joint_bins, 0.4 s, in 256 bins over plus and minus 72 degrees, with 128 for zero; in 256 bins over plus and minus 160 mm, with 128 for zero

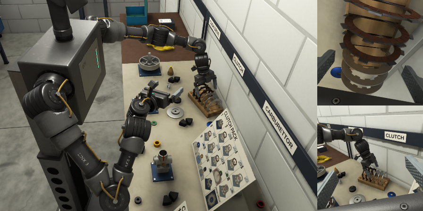R joints 36 24 -38 139 -42 -36 -116, 439 27 438, 45 89 -7, 89 -44 15, 110. L joints 64 42 -68 51 -65 -11 31, 654 447 120, 27 -12 -95, 83 52 18, 110. Torso joints 928. Base. Camera 483 -863 1105, -7 75 -65, 99 11 3

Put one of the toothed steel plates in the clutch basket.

128 128 128 128 128 128 128 255 127 120 125 111 135 133 119 255 128 128 128 128
